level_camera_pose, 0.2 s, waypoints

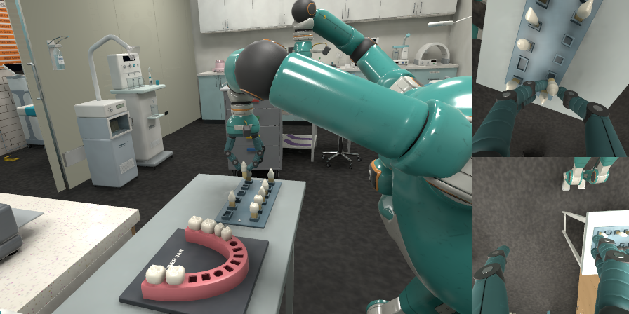R 210 139 1011, 0 100 0, -30 0 -95, 126, tips 0 -75 146, 12 74 147, -12 74 147. L 8 313 804, -1 100 -1, -100 -1 -6, 22, tips 0 18 146, 12 -12 146, -12 -31 147. Base. Camera 391, -2 34 94, 100 6 0
R553535503500600500470500405126t500500500i500500500m500500500 L502578451499600499400499494022t500500500i500500500m500500500 B500500500

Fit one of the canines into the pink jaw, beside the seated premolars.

L501570446500600499401499485018t500498500i500503499
